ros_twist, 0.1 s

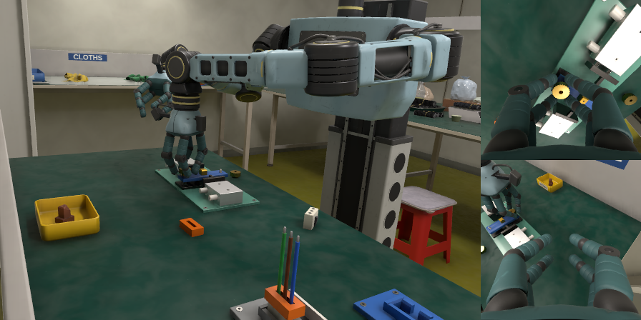R 406 -351 141, 65 48 -59, 59 -81 0, 24, tips 19 -20 131, 19 20 131, -19 21 131, -19 -20 131. L 453 -97 49, -1 0 -100, -94 -35 1, 10, tips 19 13 131, 19 -13 131, -19 -13 131, -19 13 131. Base. Camera 934 649 319, -63 -73 -27, -77 64 6

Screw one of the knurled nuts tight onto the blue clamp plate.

right_twist: {linear: {x: 0.000, y: 0.000, z: 0.000}, angular: {x: 0.00, y: 0.00, z: 0.00}}
right_gripper: {position: 0.024}
right_thumb: {thumb_x: 0.000, thumb_y: 0.000, thumb_z: 0.000}
right_index: {index_x: 0.000, index_y: 0.000, index_z: 0.000}
right_middle: {middle_x: 0.000, middle_y: 0.000, middle_z: 0.000}
right_ring: {ring_x: 0.000, ring_y: 0.000, ring_z: 0.000}
left_twist: {linear: {x: -0.004, y: 0.005, z: 0.005}, angular: {x: 0.06, y: -0.05, z: 2.17}}
left_gripper: {position: 0.008}
left_thumb: {thumb_x: 0.000, thumb_y: 0.000, thumb_z: 0.000}
left_index: {index_x: 0.000, index_y: 0.000, index_z: 0.000}
left_middle: {middle_x: 0.000, middle_y: 0.000, middle_z: 0.000}
left_ring: {ring_x: 0.000, ring_y: 0.000, ring_z: 0.000}
cmd_vel: {linear: {x: 0.000, y: 0.000}, angular: {z: 0.00}}
